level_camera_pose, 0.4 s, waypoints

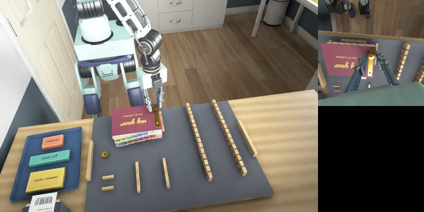R -49 640 626, -1 100 0, 89 1 45, 32. Base. Camera 745, -3 72 69, 100 5 0
R488660406499600500589501545032 B500500500

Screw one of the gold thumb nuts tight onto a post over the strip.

R488660406500600499514501599032
